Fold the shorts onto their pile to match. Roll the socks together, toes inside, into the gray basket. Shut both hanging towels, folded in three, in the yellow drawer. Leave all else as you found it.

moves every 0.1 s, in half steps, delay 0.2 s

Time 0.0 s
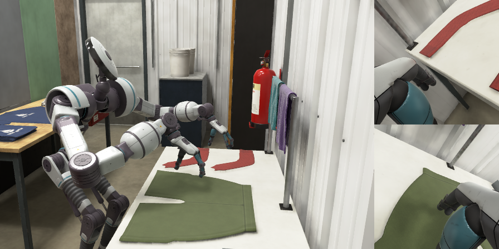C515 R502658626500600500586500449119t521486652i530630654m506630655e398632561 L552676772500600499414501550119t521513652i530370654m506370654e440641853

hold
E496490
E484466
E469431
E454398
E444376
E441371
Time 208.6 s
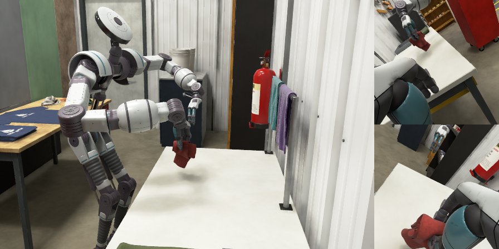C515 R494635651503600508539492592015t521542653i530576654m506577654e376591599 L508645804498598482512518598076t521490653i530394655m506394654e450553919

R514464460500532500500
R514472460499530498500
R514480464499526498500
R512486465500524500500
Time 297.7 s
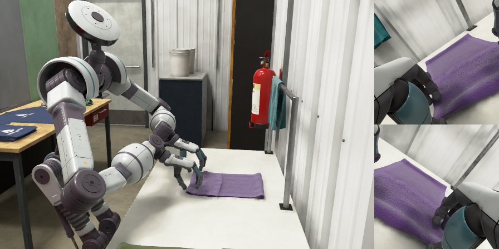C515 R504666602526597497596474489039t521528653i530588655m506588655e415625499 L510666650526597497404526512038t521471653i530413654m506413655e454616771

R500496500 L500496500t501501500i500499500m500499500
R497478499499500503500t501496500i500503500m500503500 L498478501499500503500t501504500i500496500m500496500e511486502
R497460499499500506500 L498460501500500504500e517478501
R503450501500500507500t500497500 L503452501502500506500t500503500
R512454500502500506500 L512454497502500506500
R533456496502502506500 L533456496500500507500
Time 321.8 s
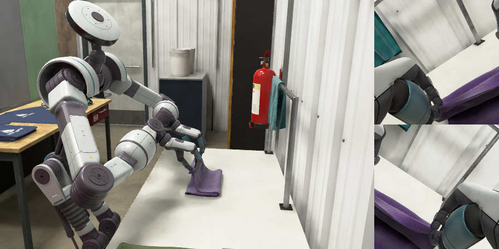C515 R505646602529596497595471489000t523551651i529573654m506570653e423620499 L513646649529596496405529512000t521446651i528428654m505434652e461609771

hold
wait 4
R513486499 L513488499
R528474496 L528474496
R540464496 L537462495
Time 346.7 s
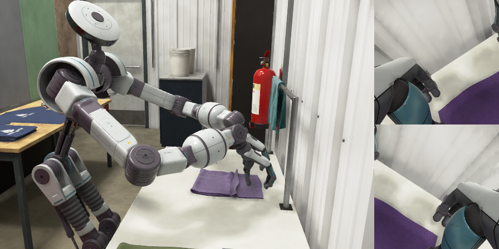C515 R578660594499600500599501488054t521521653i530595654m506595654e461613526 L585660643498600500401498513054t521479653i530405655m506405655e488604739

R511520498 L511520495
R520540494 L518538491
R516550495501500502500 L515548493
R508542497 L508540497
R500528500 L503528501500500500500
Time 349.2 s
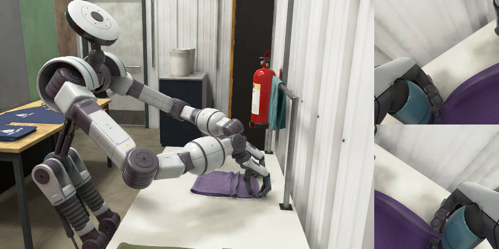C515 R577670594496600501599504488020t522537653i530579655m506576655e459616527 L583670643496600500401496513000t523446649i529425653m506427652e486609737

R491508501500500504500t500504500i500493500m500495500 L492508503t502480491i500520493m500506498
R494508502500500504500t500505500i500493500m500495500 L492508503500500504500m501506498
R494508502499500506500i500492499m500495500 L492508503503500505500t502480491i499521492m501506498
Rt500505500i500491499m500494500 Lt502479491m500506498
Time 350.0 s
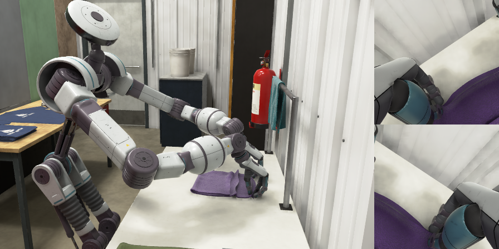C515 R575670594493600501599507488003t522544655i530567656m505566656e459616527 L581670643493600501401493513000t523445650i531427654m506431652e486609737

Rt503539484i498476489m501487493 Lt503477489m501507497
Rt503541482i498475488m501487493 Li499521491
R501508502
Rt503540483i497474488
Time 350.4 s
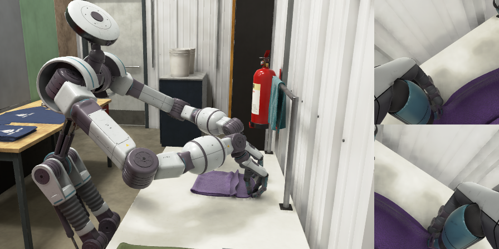C515 R574670594492600501599508488000t523543655i531564656m505562654e459616527 L581670643493600501401493513000t522446650i530427654m506431652e486609737

hold
R500508500
R503500501499500498500 L504500502500500500500e503492505
R512476500498500494500 L511478502500500496500
R514454500499500491500 L514456503500500493500
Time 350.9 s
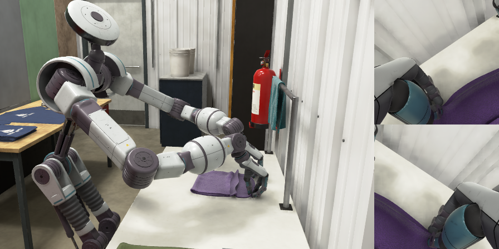C515 R574670594492600501599508488000t523544655i531565656m505562654e459616527 L580670643493600501401493513000t522446650i530427654m506431652e486609737

R504440502499500491500e502480485 L505444504499500491500i499521492
R486446504498500494500e497482481 L488444503498500494500
R476450503498500494500e492488477 L477450505498500494500
R470454505498500494500e488492477 L474452505500500493500m500507497
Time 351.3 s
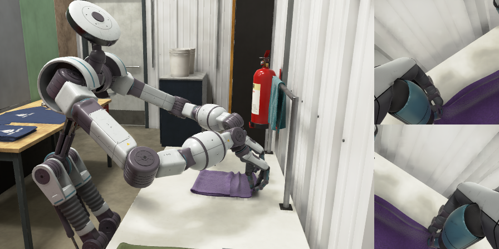C515 R576662594497600501599503488000t523544654i531565656m505562654e459614526 L582661643497600500401497513000t522446650i529428654m506432652e487606739

R467456507500500493500 L471456507500500493500t503476489i500521491
R470462505 L473462506500500496500
R482482502499500498500 L483482504
L494496499500500500500
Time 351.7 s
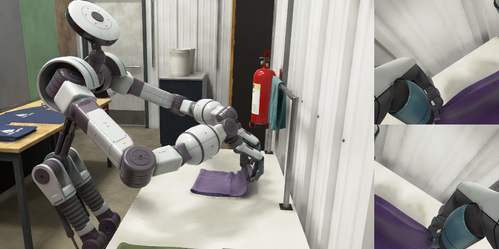C515 R570652595503600500599497488000t523544654i531565656m505562654e457612521 L577651644503600500401503512000t522446650i530428654m506432652e485603745

hold
R502502499 Lm501507497
hold
hold
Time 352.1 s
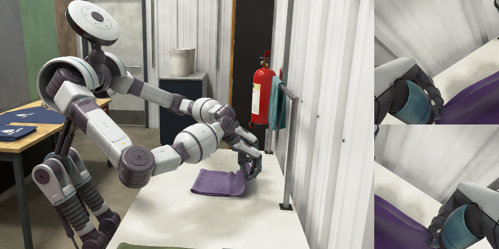C515 R569651595503600499599497488000t523544654i531565656m505562654e456612520 L576650644503600499401503512000t523446650i531428654m506432653e485603746

L498500501
R498500501 L498498501
hold
hold
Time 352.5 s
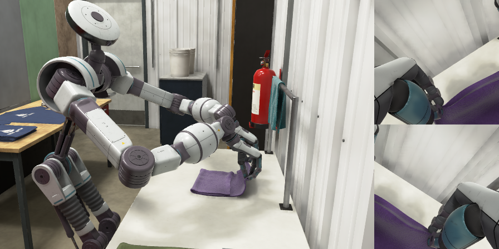C515 R569650595503600499599497488000t523544654i531565656m505562654e456612520 L575650644503600499401503512000t523446650i531428654m506432653e485603746

R500500500
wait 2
R482486502501500497500 L483488504501500497500
R463472505501500494500 L467472504500500496500
R449464506500500493500 L455464507498500494500e486488533
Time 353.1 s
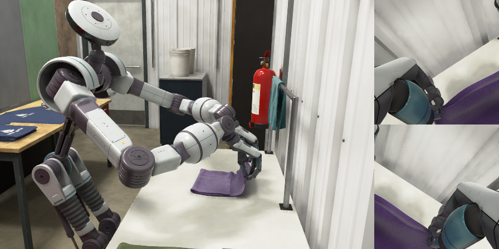C515 R568650596503600499599497488000t523544654i531565656m505562654e456612520 L575649644503600500401503512000t523446650i531428654m506432653e485603746

R446468508497500492500 L450468508498500494500
R447476510498500494500 L449476509500500493500
R446482508498500494500e478500476 L450480508500500493500
R444484510498500494500e478498476 L448484507498500494500
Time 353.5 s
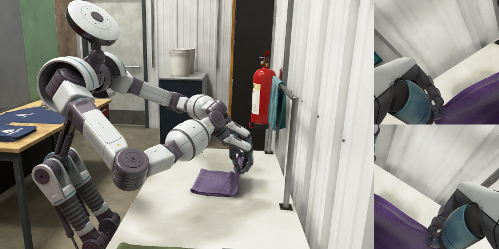C515 R559643597509600499599491488000t523545654i531566656m505562654e452612515 L566643646508600499401508512000t523446650i531428654m506432653e482601752

R442486509498500494500 L446488508500500496500
R440492510500500496500 L443492508500500496500
R439496508500500496500 L444496510500500493500
R439502508498500494500 L444504510500500493500e477502527
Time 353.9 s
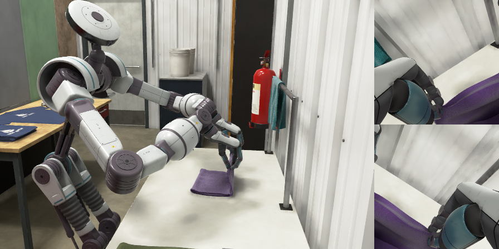C515 R548640599514599498598486488000t523545654i531566656m505563655e447613511 L556640648513599498402513512000t523446650i531428654m506432653e477601758

R442506509498500494500 L446506508498500494500
R443512511500500496500e471510485 L447512506500500496500
R443516508500500496500e471508485 L448516507501500494500
R444520510498500494500 L450520508500500493500
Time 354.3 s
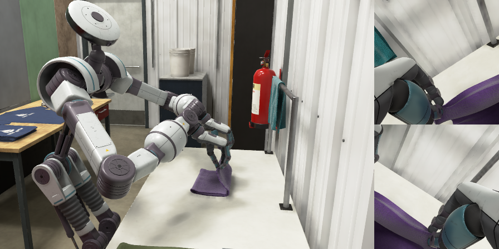C515 R536640601518598498598482488000t523545654i531566656m505563655e441616508 L545640649518598497402518512000t523445650i531428654m506432653e472602764

R446526508498498494500 L450526508498500494500
R452528507498500494500 L455526507498500494500
R455532507498500494500 L457530506500500496500t503476489
R458536508500500493500 L461536506501500494500
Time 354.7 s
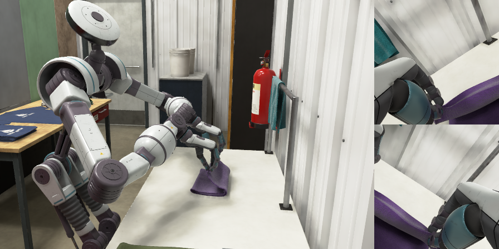C515 R525644602523597497597477488000t523545654i531566656m505563655e435618505 L535644651523597497403523512000t523445650i531428654m506432653e466605768

R462538508500500493500e470516493 L467538507500500493500e475512513
R467540504498500494500 L468542506500500493500i498522491
R472542504498500494500 L473542506498500494500m500508496
R477546505498500494500 L477548505498500494500t503476489
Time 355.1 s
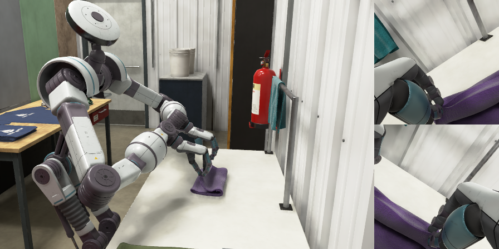C515 R517652604527596497595472488000t523545654i531566656m505563655e427623504 L528651652527596497405528512000t523445650i531428654m506432653e461608771

R482548505498500494500 L483548504500500493500
R486548504498500494500e477516501 L488548503500500493500
R491546501500500493500 L492546503498500494500t504475489
R496530500 L497530502t504475488
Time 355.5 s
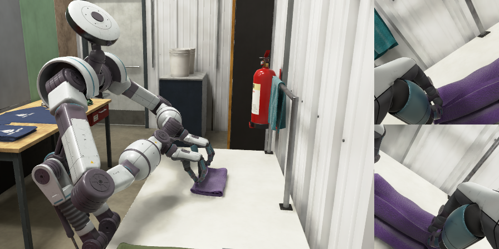C515 R512661605532595496594468488000t523545654i531566656m505562655e422627504 L524660653532595496406532512000t521445650i528428655m505432653e456612773

Li501523490
Lm501508496
hold
Li497522491
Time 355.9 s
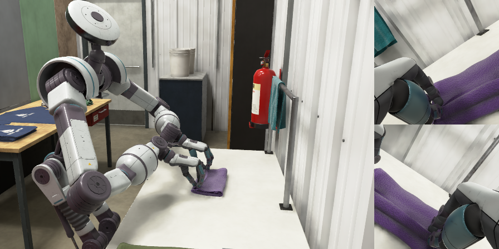C515 R512665605534594496593465488000t523545654i531566656m505562654e419629504 L523665654534594495407534511000t522445651i531428655m505432653e453615773

hold
R506494498 L506494498
R512486497 L512486500t504475488m501508497e512490500
R518484495 L518484498e515488498
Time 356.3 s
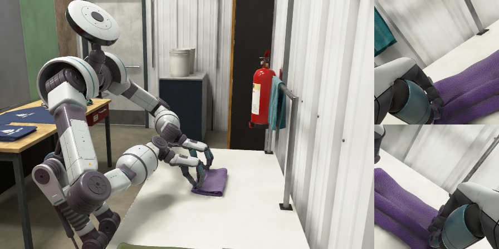C515 R512665605534594496593466488000t523545654i531566656m505562654e418629504 L523665654534594495407534511000t521445651i529429655m505433653e453615773

R521490496 L522488498
R520498494 L519498497t504474488i500522490
R516506495 L516508499
R509512496 L511512498m501508496
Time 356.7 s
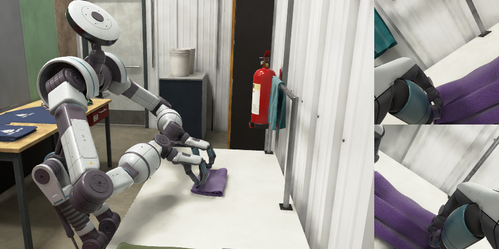C515 R515663604534594496593466488000t523545654i531566656m505562654e420627504 L527663653534594495407534511000t521445651i529429655m506433653e455613772

R505514497 L507512500
L503510501i500523490
hold
hold
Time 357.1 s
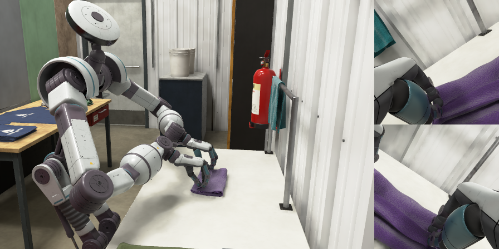C515 R517665603534594496593466488000t523545654i531566656m505562654e420628504 L529665653534594495407534511000t521445651i529429655m506433653e455614771

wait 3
R502502499
hold
R502502499
hold
hold
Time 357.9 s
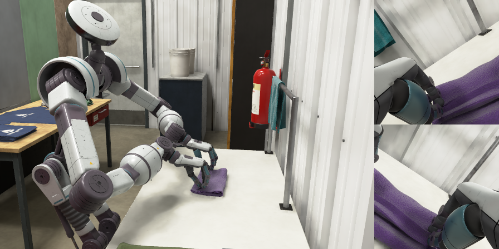C515 R517665603534594496593466488000t523545654i531566656m505562654e420628504 L529665653534594495407534511000t522445651i531430655m506433653e455614771

R491492501499500498500 L489492502501500497500
R479486501500500496500e495496492 L479486504501500494500
R467488504498500494500 L468488506500500493500
R461496506499500491500 L464496507499500491500
R462506508497500492500 L464504507499500491500e480502513
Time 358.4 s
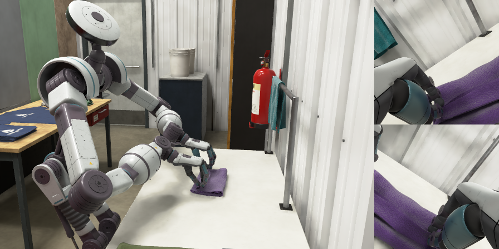C515 R515664603536593496593464488000t523545654i531566656m505562654e420628504 L526663653536593496407536511000t522445651i531430655m506433653e454614772

R468512506 L467512504
R481510503502500506500t501529489i498481492m501494496 L481508503502500506500t502483492i498516493m500505497
R491504501502500518500t499511496i499496497m501504499 L492504503502500518500t500500499i498505498m500498500
R500496500503500527500t498498499i499507499m500511500 L501496502503500527500t499512502i499497500m500493501
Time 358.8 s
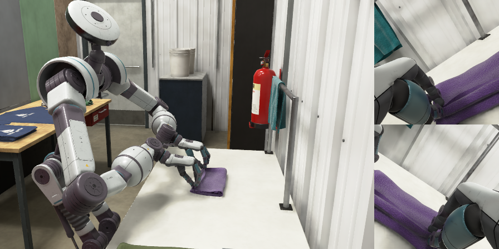C515 R508665605540592495591460489000t523545654i531566656m505562654e415629503 L519664654540592495409540511000t522445651i531430655m506433653e450615774

R500496500503500531500t498504499i498499498m500502500e533482500 L498500501503500531500t499510502i499500500m500497501
R496498500505500530500t498500500i499500499m500502501 L496498500503500531500t500512502i500496500m500495501
R493498500503500527500t499498500i499501499m500501500 L493498500503500527500t500505501i500497500m500498500
R489500502503500524500t499494500i500506499m500507500 L491500501503500524500t500505500i500493500m500495500
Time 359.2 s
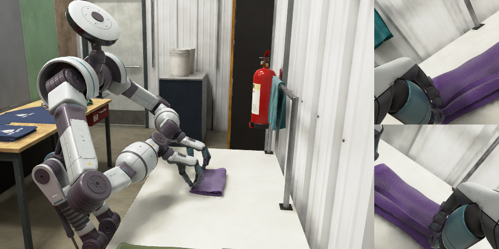C515 R507665605523597497597477488002t522547653i530570655m506569655e419628503 L518664655523597497403523512006t521455653i530428655m506428654e453613774

R489498502502500522500t499498500i500502500m500501500 L488498500503500524500t500501500i500497500m500499500e521484496
R487498501503500519500t500497500i500503501m500502500 L485498502503500519500t500503500i500496500m500496500
R482500502501500516500t500495500i500504501m500504500 L482498502502500515500t500505500i500496500m500495500
R476502503500500512500t501492500i500507500m500508500 L478502502500500512500
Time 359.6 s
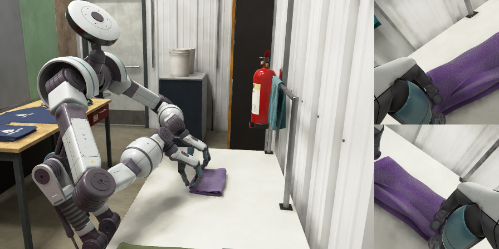C515 R504665605507600499599493488010t521543653i530573654m506573655e423626504 L515664655506600499401506512016t521460653i530423654m506424654e457610773

R476498503500500507500 L476498503501500509500
R476494503500500504500 L474496505
R478488502t500501500i501500500m500500499e498494494 L478488502t500501500i500499500m500499500
R484474501500500496500t500498500i500503500m500503500e502492492 L485474498498500494500t500505500i500496500m500496500
